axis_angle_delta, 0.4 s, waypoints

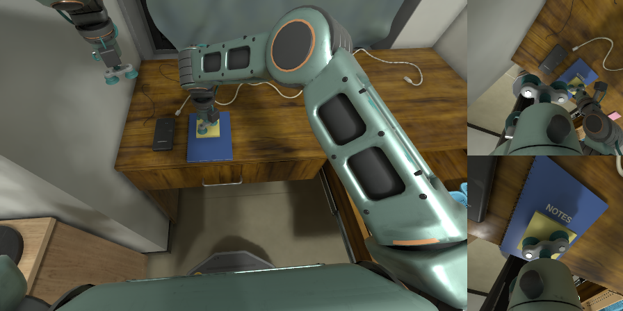R 581 46 823, -1 0 -100, 70 -71 -1, 0. L 596 244 1017, 0 0 -100, 42 -91 0, 40. Camera 118 -5 1372, 53 -4 -85, -8 -100 0

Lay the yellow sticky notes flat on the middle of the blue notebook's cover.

right position: -0.1 -0.1 -3.2; rotation: -0.06 -0.70 -0.71 0.5
left position: 0.0 0.0 0.0
